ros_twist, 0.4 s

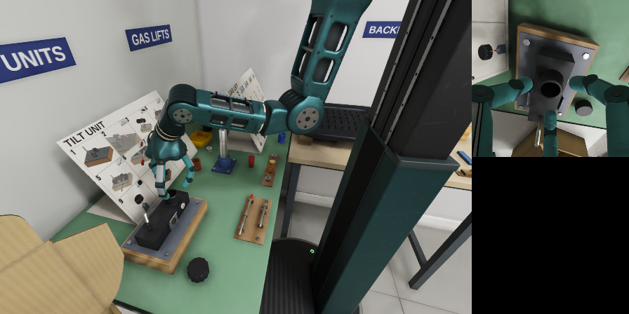R 448 116 133, 3 16 -99, -91 41 4, 55, tips 0 -35 152, 32 18 153, -31 18 152. Base. Camera 197 517 529, 14 -81 -57, -99 -16 -1

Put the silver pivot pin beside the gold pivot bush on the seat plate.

twist: {linear: {x: -0.020, y: -0.033, z: 0.011}, angular: {x: 0.50, y: 0.09, z: -1.10}}
gripper: {position: 0.054}
thumb: {thumb_x: 0.000, thumb_y: 0.000, thumb_z: 0.000}
index: {index_x: 0.000, index_y: 0.000, index_z: 0.000}
middle: {middle_x: 0.000, middle_y: 0.000, middle_z: 0.000}
cmd_vel: {linear: {x: 0.000, y: 0.000}, angular: {z: 0.000}}
